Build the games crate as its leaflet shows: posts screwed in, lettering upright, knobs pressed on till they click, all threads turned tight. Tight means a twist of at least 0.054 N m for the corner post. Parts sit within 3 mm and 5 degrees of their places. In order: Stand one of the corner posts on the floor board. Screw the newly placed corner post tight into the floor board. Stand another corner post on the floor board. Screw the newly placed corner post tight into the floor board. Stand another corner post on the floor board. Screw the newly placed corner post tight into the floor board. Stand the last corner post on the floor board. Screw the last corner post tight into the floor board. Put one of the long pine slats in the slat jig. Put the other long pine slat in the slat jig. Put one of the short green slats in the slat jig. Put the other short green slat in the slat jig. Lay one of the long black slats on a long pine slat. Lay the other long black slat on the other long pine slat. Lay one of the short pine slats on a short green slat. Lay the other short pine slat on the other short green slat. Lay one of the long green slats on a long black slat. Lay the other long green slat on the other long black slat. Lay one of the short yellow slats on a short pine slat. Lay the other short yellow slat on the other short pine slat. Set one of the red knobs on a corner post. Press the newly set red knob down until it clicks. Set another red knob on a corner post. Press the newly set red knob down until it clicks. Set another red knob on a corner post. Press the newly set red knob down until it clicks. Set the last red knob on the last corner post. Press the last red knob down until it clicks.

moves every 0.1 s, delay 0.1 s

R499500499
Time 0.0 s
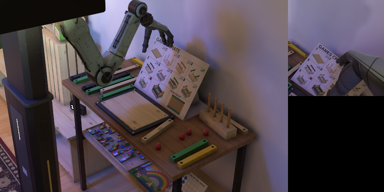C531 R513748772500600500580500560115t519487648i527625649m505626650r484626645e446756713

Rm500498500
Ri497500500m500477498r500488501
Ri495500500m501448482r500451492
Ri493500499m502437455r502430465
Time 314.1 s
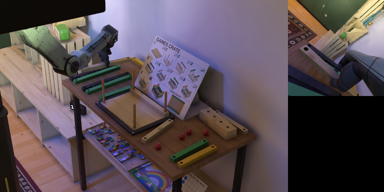C531 R446792814516598508456500590009t520536648i522575650m508554576r487552568e411744712

R508472469499517500500
R509473466499518500500
R510475463499519500500
R510477462499519500500
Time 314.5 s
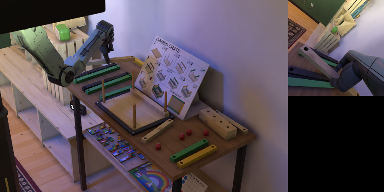C531 R450780800517598504481499598009t520536648i522575650m508554576r487552568e406751702

R510480462499519500500
R511484461499519500500
R511487460499519500500
R512489458499520500500
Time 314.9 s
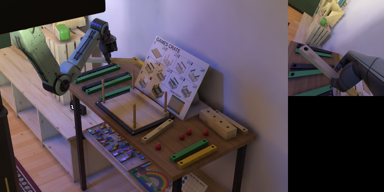C531 R454771782518598499510499599009t520536648i522575650m508554576r487552568e402756692

R512491458499520500500
R511494457499519500500
R512496457499519500500
R513499456499519500500
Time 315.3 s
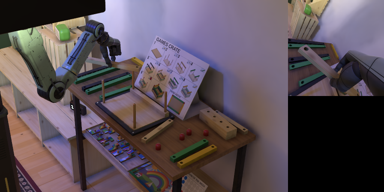C531 R459767763516599495539499592009t520536648i522575650m508554576r487552568e398759683

R513501455499519500500
R513504454498519500500
R513507454498519500500
R513509454499519500500
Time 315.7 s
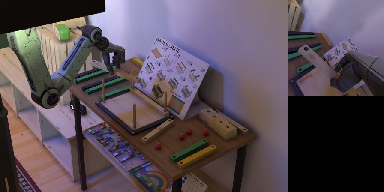C531 R464767743514599490563499578009t520536648i522575650m508554576r487552568e393762674

R512510456499518500500
R510510465499514500500
R507509476499509500500
R504506488
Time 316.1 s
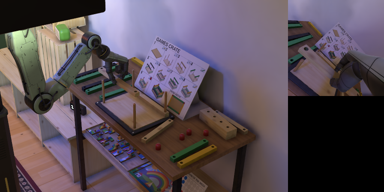C531 R469771726510599487579500561009t520536648i522575650m508554576r487552568e387763667

R501503496499501499500
hold
hold
R498508499
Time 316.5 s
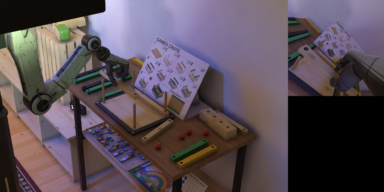C531 R469772724511598486581499559009t520536648i522575650m508554576r487552568e386763665

R497515497499501499500
R497517497
R497515498
R499513499t504524493i503479493
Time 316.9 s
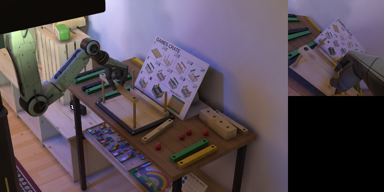C531 R468777723511598485581499558009t520536648i522575650m508554576r487552568e382764663

R500510500
R500506500
hold
hold
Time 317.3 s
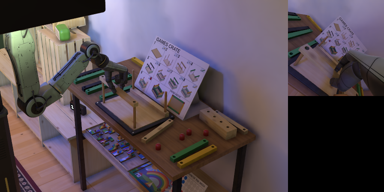C531 R468780723511598485581499558009t521536649i521575650m508554576r487552568e380764661

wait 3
R500500501
hold
R500502500500500499500
R500503500
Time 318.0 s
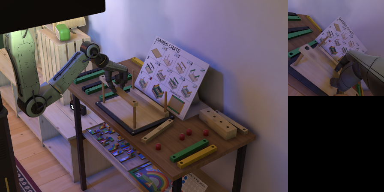C531 R468780723512598485581499558009t521536649i521575650m508554576r487552568e380764661

R499503500499500499500
R499503500499500499500
R500502500500500499500
hold
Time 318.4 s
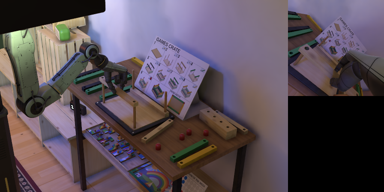C531 R468781723513598485581498559009t521537649i521575650m508554576r487552568e380764661

hold
R500510500501500501500
R501520499501501502500
R501530499501501501500
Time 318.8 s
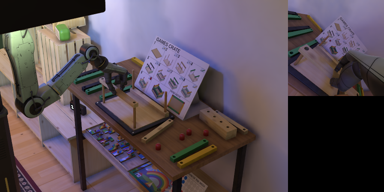C531 R468784723512598486581498559009t521537649i521575650m508554576r487552568e379764660

R500536500
R500540500
R500547500
R501541501t501514495i502487496
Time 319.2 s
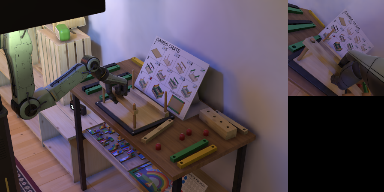C531 R468799723512598486581498558000t523546646i523563647m509554575r487552568e375764657

R498542499t498515494i501491496
R497548499
R504505504499500501500t499518494
R507499505500500500500
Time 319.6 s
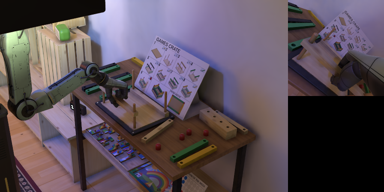C531 R468806723514598487581496558000t521544646i523562646m509555574r487552568e374763656

Rt500516495i502489496
Ri501492497
hold
Ri502490496
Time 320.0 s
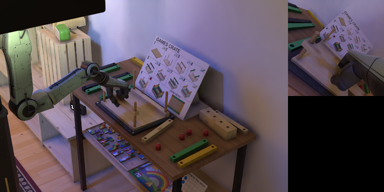C531 R469801724516598489581493558000t521543647i523561646m509554576r487552568e373764656

R502502502
R501502501500500500500
Rt500518494i501491496
hold
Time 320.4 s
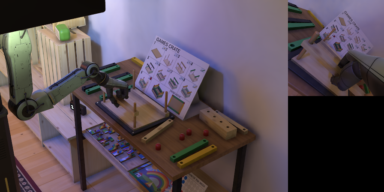C531 R469802724516598490581493558000t521543647i524560646m509554576r487552568e373763655

hold
Rt500513496i501493497
Rt500505499i500498499
Rt500499500i500501500
hold
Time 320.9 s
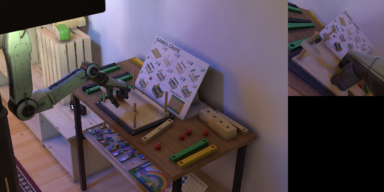C531 R469802724516598490581493558000t521541648i523560646m509554575r487552568e373763655

Rt500501499i500501500
Rt500502499
Rt500500499i499503500
Rt499495500i498511502m500500503r500499503
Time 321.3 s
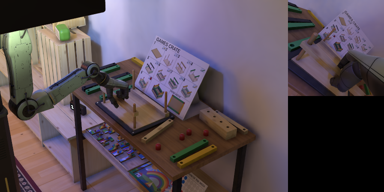C531 R470802724516598489581493558001t521538648i523561646m509554576r487552568e373763655

Rt498489500i497518503m500496506r500498507
Rt498487501i497518503m500500506r500497508
Rt498489501i498512502m500500504r500499506
R500501500i499507501m500500503r500499505
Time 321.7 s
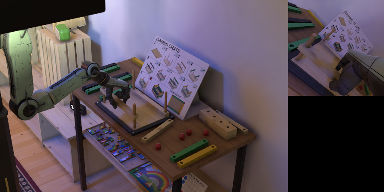C531 R470802724516598489581493558022t519525648i520581649m509552582r487549575e373763655

Rt500501500m499500503
Rt501504500
Rm500500503r500500501
Rt500503500m500500503
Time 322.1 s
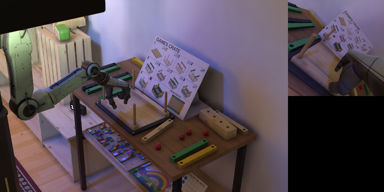C531 R470802724516598489581493558025t519525649i520585650m508552585r487548579e373763655

hold
Rm500500503
Rm500500502
R500499500t500501500i500498500
R501489500i500499500
R502479502500501500500t501506499i501494499m500500499r500500499
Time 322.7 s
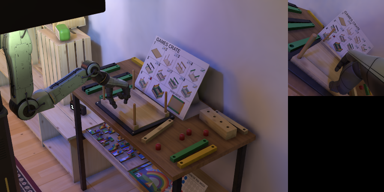C531 R470801724516598489581493558022t519527649i520585650m508552589r487548580e373763656

R501477509501507501500t500501500i500499500m500501500r500501500
R499479516502513502500t500501500i500498500r500500501
R498484521502516503500t500509498i501491498m500500499r500500498
R498488524503518503500t499500500i500499500m500500501r500499500
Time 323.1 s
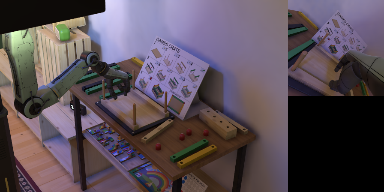C531 R470791729513599490588493547018t520530648i520582650m508553589r487549580e378764659

R498492525503518502500t500503500i500498500m500500501
R497494525503518502500t500496501i499504501r500500501
R497495524504518502500
R497497524504517502500
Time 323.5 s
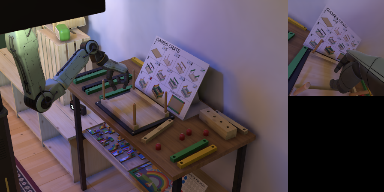C531 R469787740507599492598494520015t519532648i520580650m508552590r487548579e386763669

R497499524504517502500
R497500524504518501500
R497503524504518501500
R497505524504517500500
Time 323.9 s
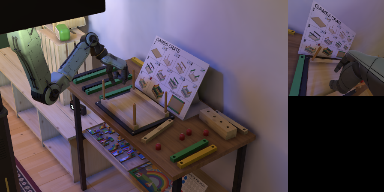C531 R467786751504600497600496492017t519531648i520581650m508553590r487548579e392761680

R497506523504517500500
R497508522504518500500
R497511522504518500500
R497513521504518499500
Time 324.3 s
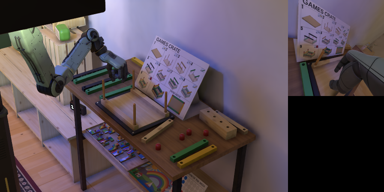C531 R466789761504600502594497465017t519531648i520581650m508553590r487548579e395758691

R497515520504518499500
R497516519504517499500
R497519518504517498500
R497521517504518498500
